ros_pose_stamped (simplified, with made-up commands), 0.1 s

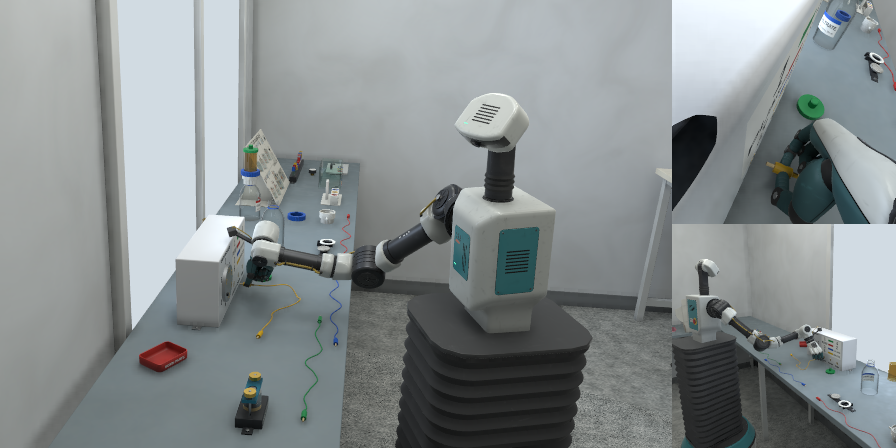R 507 -587 33, 31 7 -95, -31 -93 -17, 1, tips 17 34 107, 19 55 109, 6 45 63, -10 43 56, -22 42 50. Base. Camera 711 1336 896, -23 -92 -32, -97 22 5
pose: {position: {x: 0.5066, y: -0.5871, z: 0.0326}, orientation: {x: -0.972, y: 0.170, z: -0.147, w: 0.062}}
gripper: {position: 0.0007}
thumb: {thumb_x: 0.0174, thumb_y: 0.0340, thumb_z: 0.1065}
index: {index_x: 0.0191, index_y: 0.0546, index_z: 0.1086}
middle: {middle_x: 0.0064, middle_y: 0.0449, middle_z: 0.0625}
ring: {ring_x: -0.0099, ring_y: 0.0431, ring_z: 0.0556}
little: {little_x: -0.0220, little_y: 0.0420, little_z: 0.0505}
base: {forward: 0.0000, left: 0.0000, turn_left: 0.000}

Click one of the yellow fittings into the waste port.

pose: {position: {x: 0.5067, y: -0.5867, z: 0.0324}, orientation: {x: -0.972, y: 0.170, z: -0.147, w: 0.062}}
gripper: {position: 0.0000}
thumb: {thumb_x: 0.0184, thumb_y: 0.0485, thumb_z: 0.0971}
index: {index_x: 0.0226, index_y: 0.0361, index_z: 0.0950}
middle: {middle_x: 0.0064, middle_y: 0.0454, middle_z: 0.0622}
ring: {ring_x: -0.0100, ring_y: 0.0430, ring_z: 0.0554}
little: {little_x: -0.0224, little_y: 0.0419, little_z: 0.0506}
base: {forward: -0.0001, left: 0.0001, turn_left: 0.000}
